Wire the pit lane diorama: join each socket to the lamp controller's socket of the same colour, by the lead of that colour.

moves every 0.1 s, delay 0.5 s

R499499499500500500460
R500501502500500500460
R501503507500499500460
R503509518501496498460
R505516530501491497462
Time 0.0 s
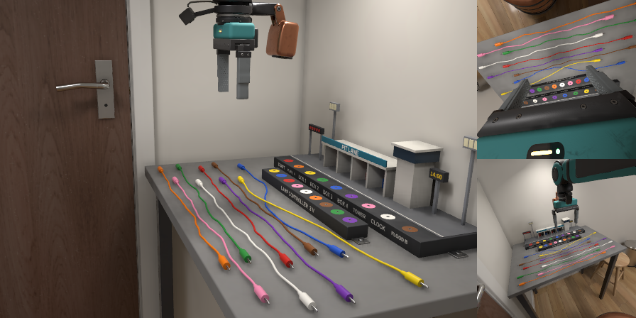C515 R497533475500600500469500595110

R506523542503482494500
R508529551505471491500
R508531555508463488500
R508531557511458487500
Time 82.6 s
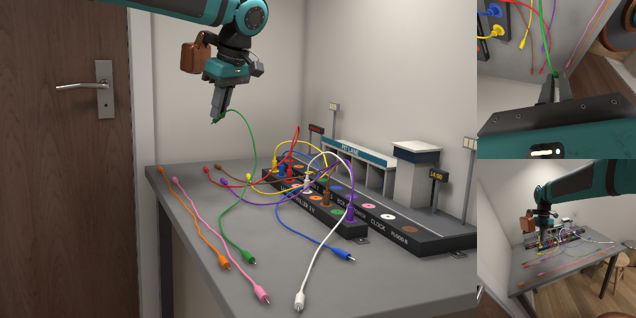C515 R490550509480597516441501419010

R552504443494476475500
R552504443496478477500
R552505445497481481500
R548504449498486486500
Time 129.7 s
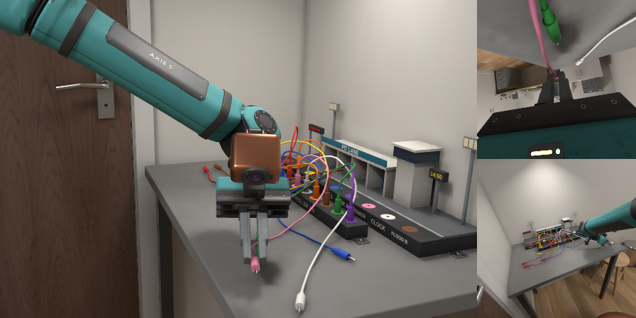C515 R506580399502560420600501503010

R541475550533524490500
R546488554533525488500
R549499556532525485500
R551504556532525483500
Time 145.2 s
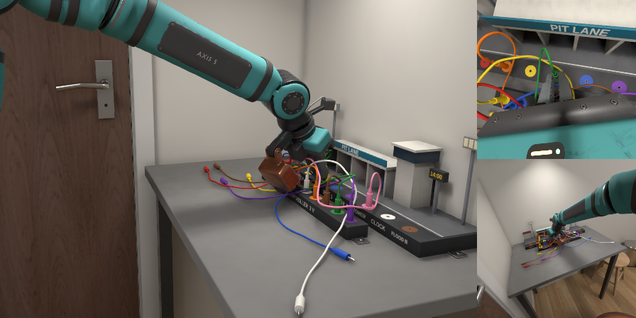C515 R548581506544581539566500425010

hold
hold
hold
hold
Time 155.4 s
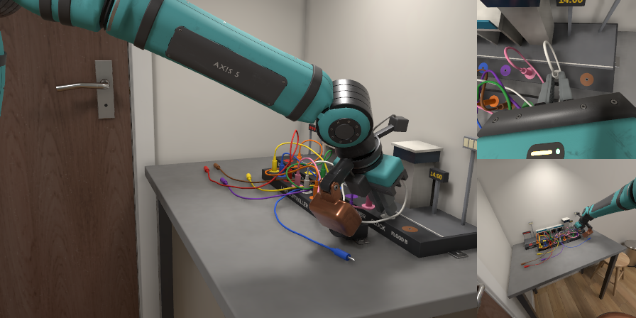C515 R568581450548580536561499421010

hold
R499499501500500501510
R499499501500500501509
hold
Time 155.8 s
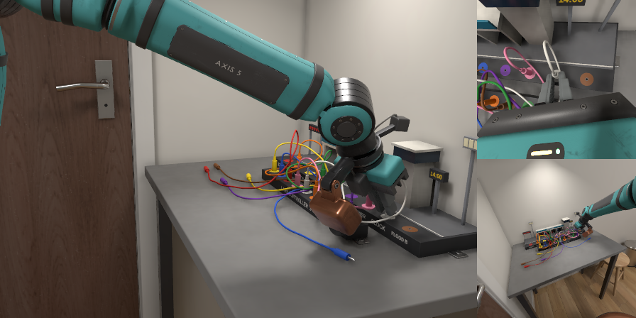C515 R568581450546581535561500421010

R499498500500500500500
hold
hold
R497496499
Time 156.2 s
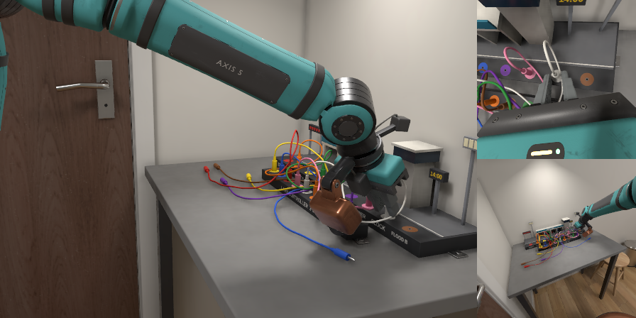C515 R568581450546582535561500421020

R494492497
R489482493
R483469487
R476456482
R469445478500498500500
R462443485499493501500
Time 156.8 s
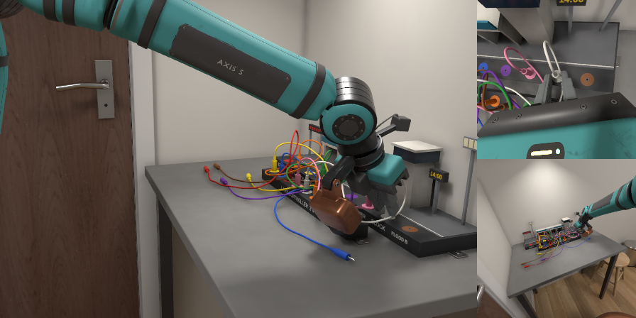C515 R568581450545582535561500421019

R455447498497483503500
R453459516494472505500
R456475531491462507500
R461490540489455507500
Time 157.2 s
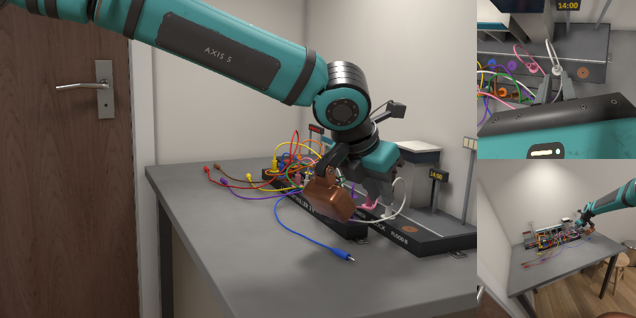C515 R564573447546582535561500420019

R467497543487450507500
R470500542486448505500
R471501542485447503500
R472501541485448501500
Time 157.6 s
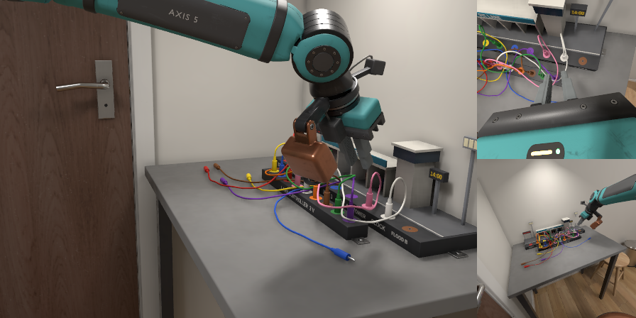C515 R550556444538584539572500430019

R472501541486448499500
R473501541486448497500
R473501541487448495500
R473501542487449493500
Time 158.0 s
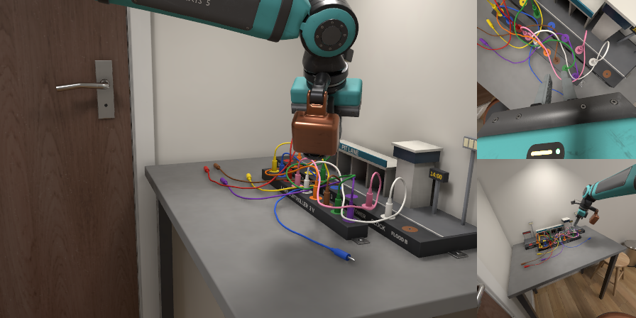C515 R539554457511591539597499476019

R473500542489449491500
R472500542491449489500
R472500542493449487500
R472500541494449486500
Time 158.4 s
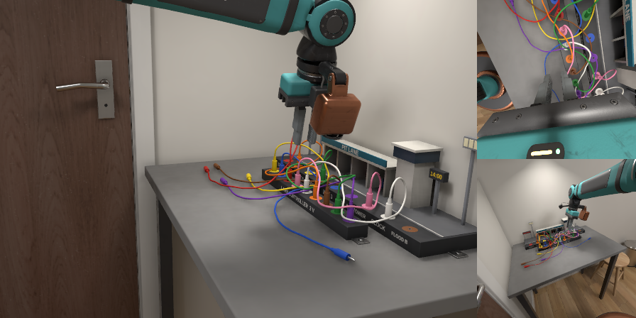C515 R530555470492597523594499534019

R472500542496449485500
R472501542498449485500
R472500542501449485500
R471501542503449486500
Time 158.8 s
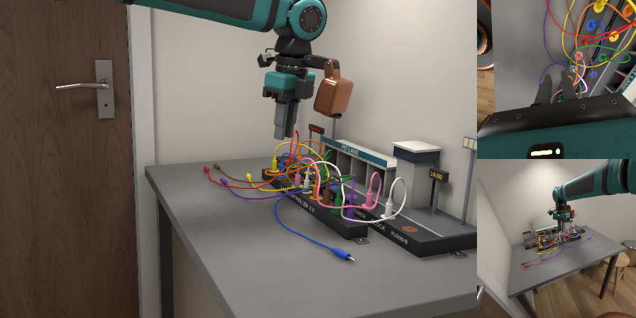C515 R522555484494600505559500581019

R471500542505448486500
R470501542508448487500
R470500542510448488500
R469500542512449490500
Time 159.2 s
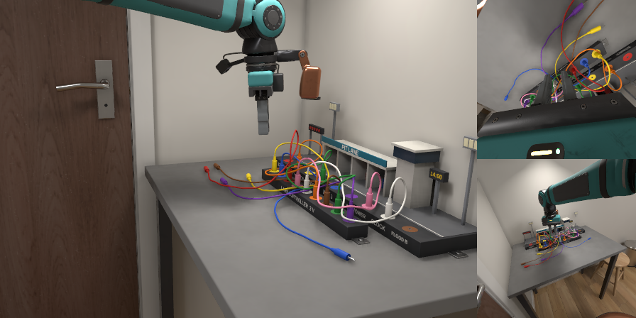C515 R513556498509600499505500600019

R469501541513449491500
R468502541514449493500
R468506542516449495500
R468515543517452497500
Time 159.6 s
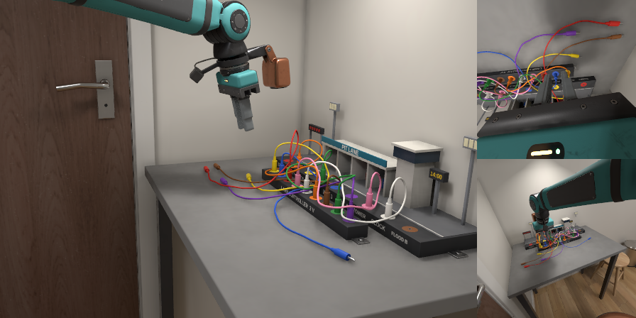C515 R503556512522597512448501586019

R469529542517456499500
R473541535514464500500
R481549525511475501500
R488546514507486502500
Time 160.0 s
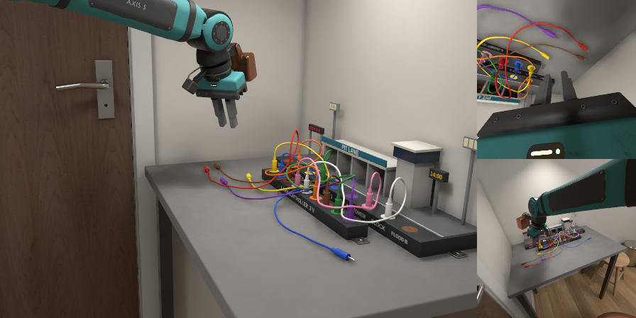C515 R493557526517592536409500543019

R494536506
R498523501502498501500
R499511499
hold
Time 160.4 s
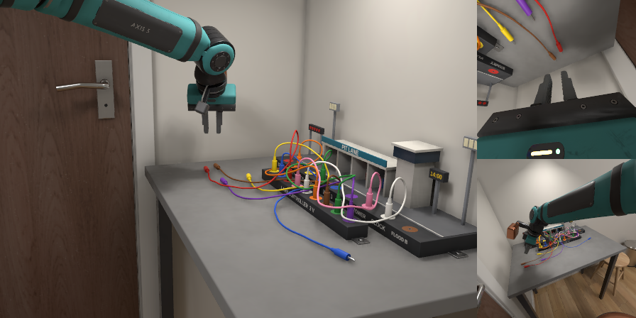C515 R483565540496584555400501492019

hold
hold
hold
hold
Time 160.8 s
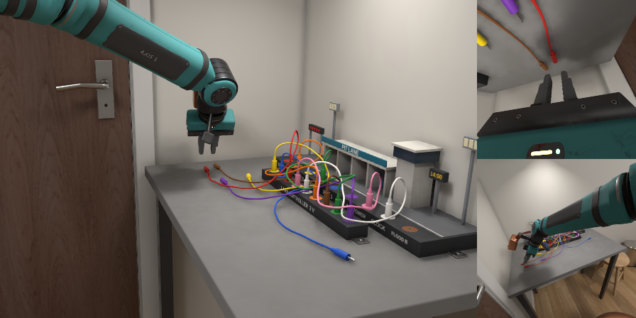C515 R480578544488580558402500480019

hold
R500498498
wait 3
R500499499
hold
R500499499501500500500
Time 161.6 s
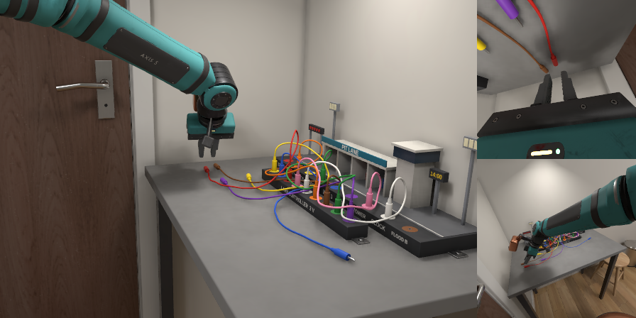C515 R480580544488580559402500480019

R499502500505500501500
R498507502510499502500
R497516505517499504500
R497523507523499505500
R499523505522500504500
R500519502517501503500
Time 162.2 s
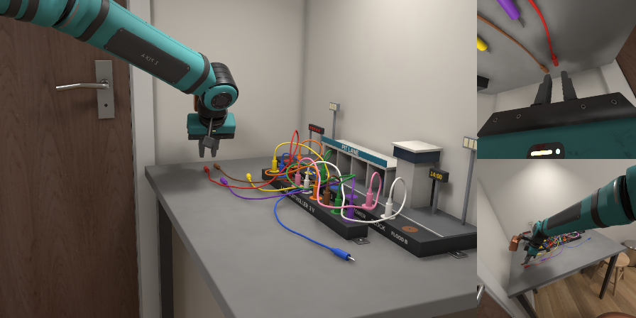C515 R480580543488580559402500480019

R500511500
R500505499505500501481
hold
hold
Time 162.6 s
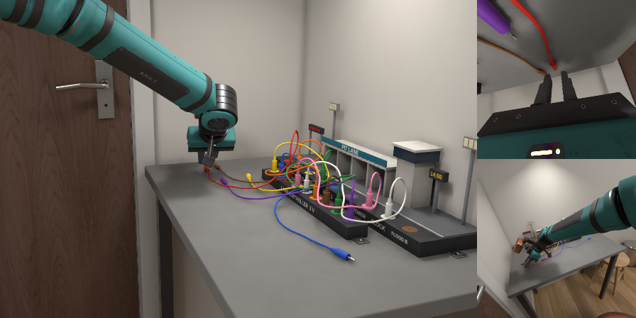C515 R480585545484567573402499479019

hold
hold
hold
R499499499
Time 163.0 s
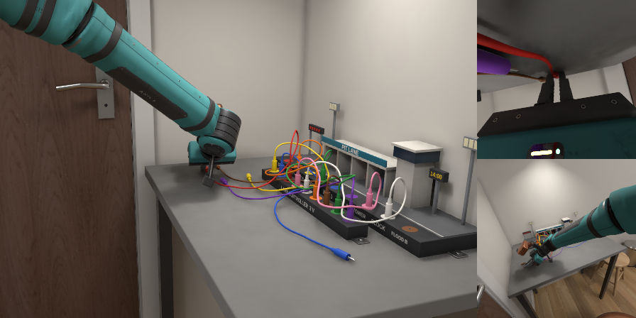C515 R480589546483557580402500479011

R499494498
R499486497499500500500
R500471496496499499500
R500457495492497498500
R499447494484489495500
R500442493476481492500
R503443493470473488500
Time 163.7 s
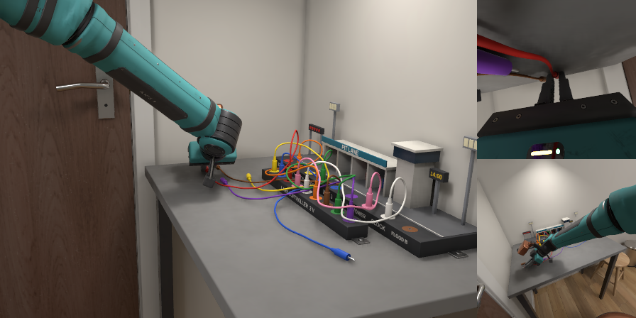C515 R480589546483557580402500479010

R508445492468468484500
R516449494468464481500
R525454496470462478500
R536464500472462475500
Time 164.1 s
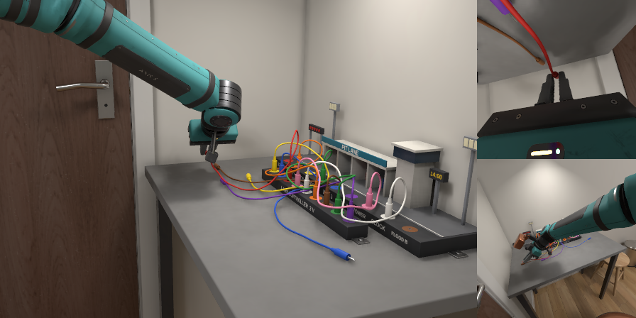C515 R479576544480566572404500472010

R545475503475462473500
R551487505479462470500
R554496507482462468500
R556502508486461466500
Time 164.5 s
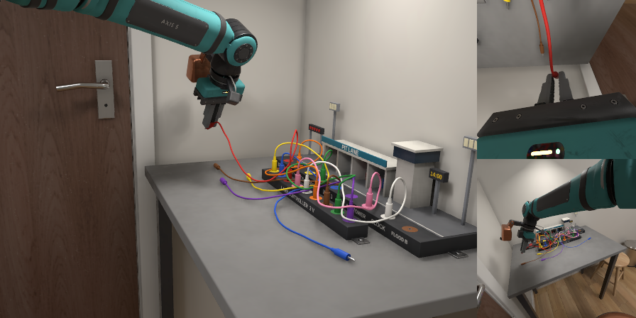C515 R482558543474589537420502440010

R557505509490462465500
R557505510494467470500
R555505510497474476500
R545504508498483485500
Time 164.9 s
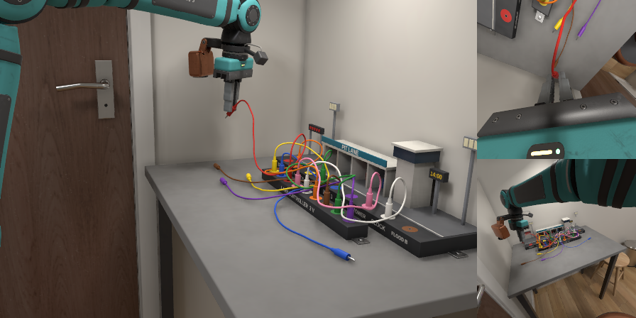C515 R497551544496600504453501412010

R533504506
R519502503
R509501501
hold
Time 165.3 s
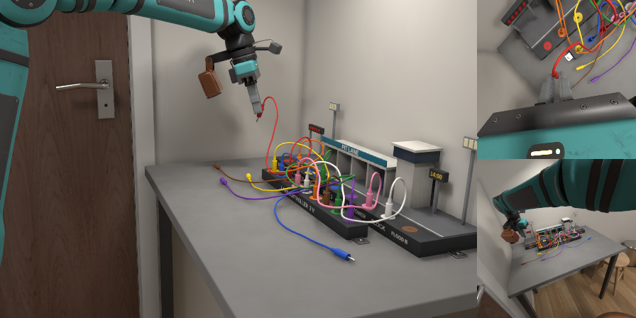C515 R515553547531595498491501400010

hold
hold
R501500499501500498500
R504502499501500495500
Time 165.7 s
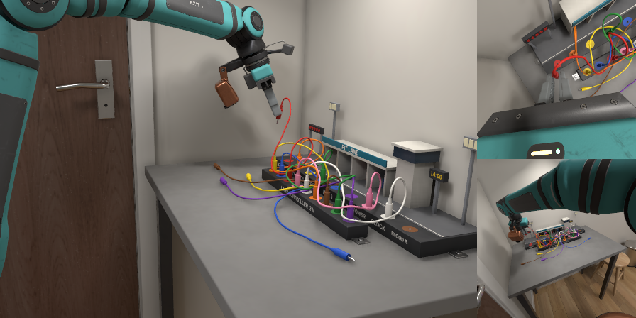C515 R526554549540592501502500400010

R509507499501500491500
R514513499500499487500
R516526499500500486500
R514540499500500487500
R509550499
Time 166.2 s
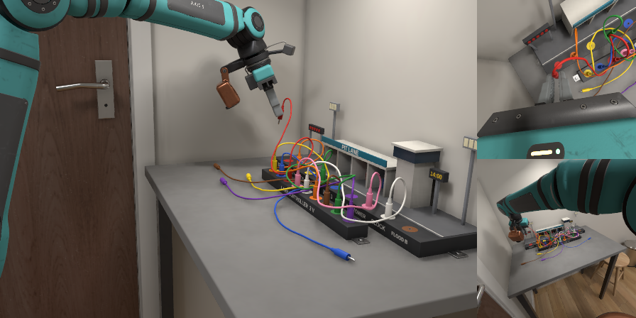C515 R527554549541591501502500400010

R504552500
R501544499
R499534499
R499524499
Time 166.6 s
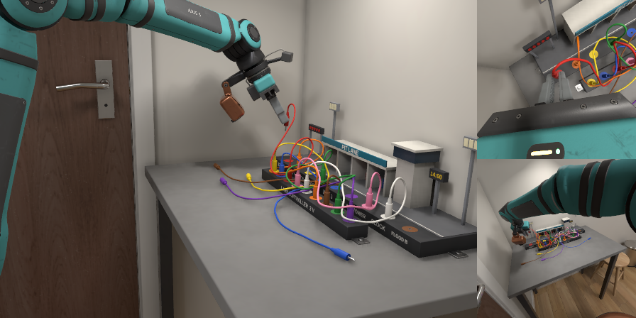C515 R531560549553585501502500400010

R499518499
R499515499
R500514499
R500514499
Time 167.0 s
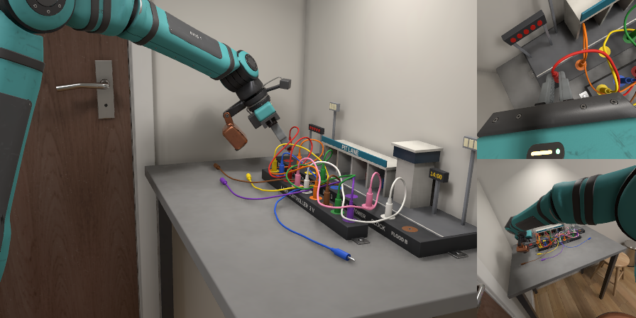C515 R533577549557582501502500400010

R500509499
R500504499
R500499499500500502500
R500498499
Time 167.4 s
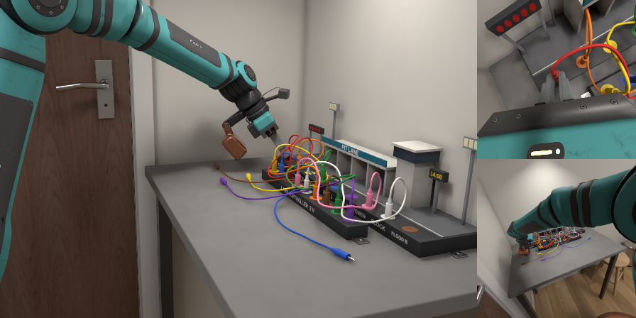C515 R533581549559581502503500400010

hold
hold
hold
hold
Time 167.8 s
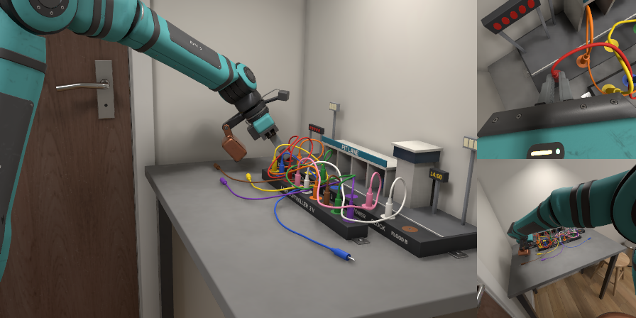C515 R533582549559581502503500400010

hold
R499498499500500500510
R499498499500500500509
hold
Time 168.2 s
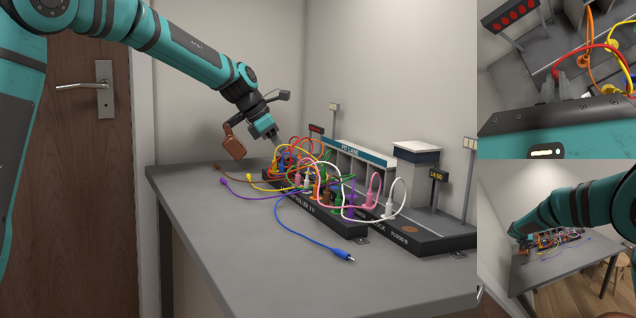C515 R533582549558582501502500400010

hold
hold
hold
R498496499
R495491499
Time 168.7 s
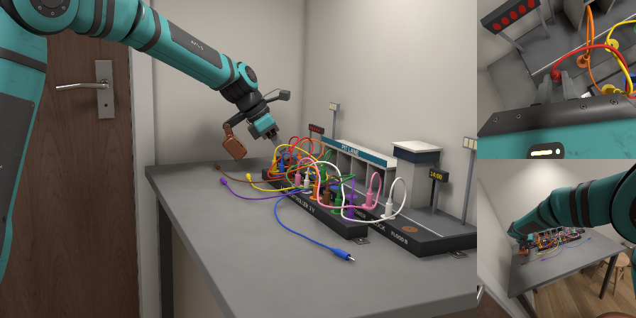C515 R533582549558582501502500400019

R489482499
R480470499
R471458498
R463448497500502501500
R459443495501509506500
R458447492502521514500
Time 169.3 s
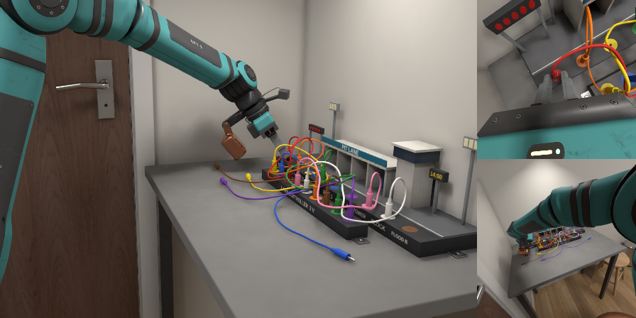C515 R532581549557582501502500400019

R459455486504532521500
R461467479507539527500
R463478472510542530500
R466488466514543530500
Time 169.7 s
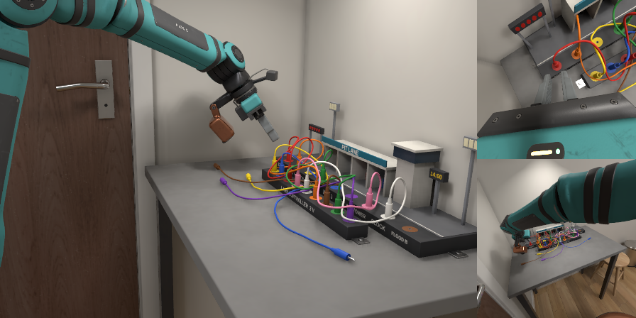C515 R523568549557582501501500400019

R470497462517542528500
R474505460521542526500
R477512460524542524500
R479518461527542521500
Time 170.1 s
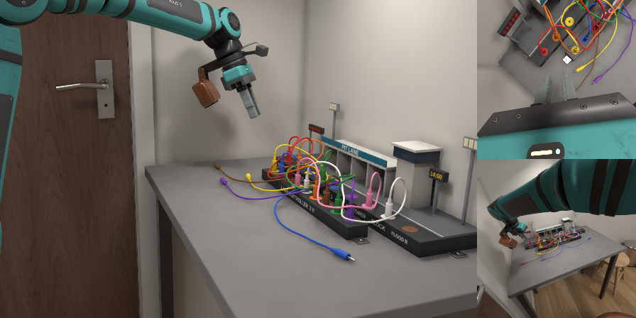C515 R510554545535593490468502405019

R481526463529537519500
R483536466533529517500
R486545471533519514500
R491549479529510510500
